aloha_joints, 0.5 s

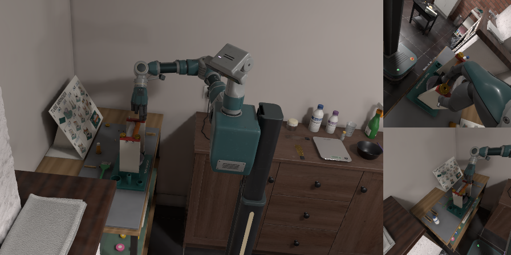R joints 116 79 -119 95 131 -83 -87, 423 -342 262, -1 -1 -100, -13 99 -1, 30, tips 15 24 124, 24 69 125, 7 70 125, -10 40 66, -22 39 60. Torso joints 713. Base. Camera 210 1233 1194, -1 -85 -52, -99 -5 10
[2.023, 1.382, -2.079, 1.653, 2.283, -1.456, -1.516, 0.31, 0.015, 0.024, 0.124, 0.024, 0.069, 0.125, 0.007, 0.070, 0.125, -0.010, 0.040, 0.066, -0.022, 0.039, 0.060, 0.713, 0.000, 0.000, 0.000]

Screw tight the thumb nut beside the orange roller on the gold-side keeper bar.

[1.959, 1.075, -2.105, 1.528, 2.192, -1.887, -2.379, 0.31, 0.015, 0.024, 0.124, 0.024, 0.068, 0.125, 0.007, 0.070, 0.125, -0.010, 0.040, 0.066, -0.021, 0.039, 0.060, 0.712, 0.000, 0.000, 0.000]
